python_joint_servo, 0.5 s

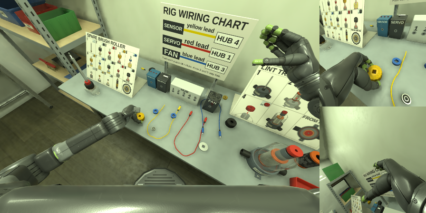R joints 152 25 145 128 112 96 85, 410 -298 438, 46 89 0, 82 -42 39, 96, tips 15 -12 123, 21 106 124, 4 106 125, -13 107 122, -28 104 102. L joints 21 41 -53 117 8 -62 90, 421 117 22, 14 -43 -89, -95 -30 0, 34, tips 15 -12 124, 15 -78 125, 7 -44 74, -10 -40 66, -21 -39 59. Torso joints 389. Base. Head 0 54. Camera 63 -1 621, 58 0 -81, 0 -100 0
right.servo_j([2.659, 0.439, 2.529, 2.240, 1.952, 1.676, 1.476])
right.gripper.move(0.096)
right.move_thumb(0.015, -0.012, 0.123)
right.move_index(0.021, 0.106, 0.124)
right.move_middle(0.004, 0.106, 0.125)
right.move_ring(-0.013, 0.107, 0.122)
right.move_little(-0.028, 0.104, 0.102)
left.servo_j([0.360, 0.722, -0.920, 2.036, 0.145, -1.082, 1.578])
left.gripper.move(0.034)
left.move_thumb(0.015, -0.012, 0.124)
left.move_index(0.015, -0.078, 0.125)
left.move_middle(0.007, -0.044, 0.074)
left.move_ring(-0.010, -0.040, 0.066)
left.move_little(-0.021, -0.039, 0.059)
torso.move(0.389)
base.move(0.000, 0.000, 0.000)
head.move(0.001, 0.949)

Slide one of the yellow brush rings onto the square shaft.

left.servo_j([0.375, 0.727, -0.911, 2.065, 0.167, -1.115, 1.571])
left.gripper.move(0.017)
left.move_thumb(0.016, -0.024, 0.124)
left.move_index(0.017, -0.065, 0.124)
left.move_middle(0.007, -0.044, 0.071)
left.move_ring(-0.010, -0.040, 0.063)
left.move_little(-0.020, -0.039, 0.056)
head.move(-0.002, 0.947)
